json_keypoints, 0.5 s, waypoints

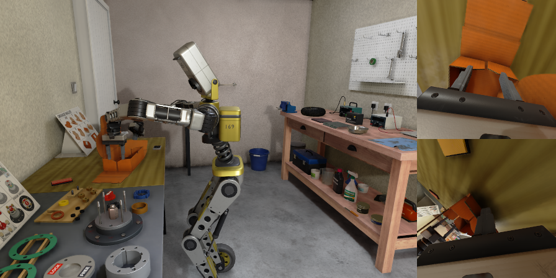R 540 -247 60, 8 64 -76, -34 -70 -63, 0. L 518 113 81, -1 1 -100, 100 1 -1, 61. Base. Camera -22 1437 514, 4 -97 -24, -100 -4 -1
{"right": {"points": [530.2, -324.2, 151.4, 543.2, -240.2, 66.1, 536.3, -254.2, 53.6]}, "left": {"points": [518.5, 111.9, 200.7, 558.2, 113.6, 80.5, 477.5, 112.5, 80.9]}, "base": [0.0, 0.0, 0.000]}

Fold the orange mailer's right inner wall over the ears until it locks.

{"right": {"points": [496.2, -218.5, 227.3, 539.2, -171.4, 125.2, 539.5, -191.6, 118.2]}, "left": {"points": [525.1, 111.6, 178.5, 561.9, 112.4, 57.0, 479.1, 112.1, 60.2]}, "base": [0.0, -0.1, 0.000]}
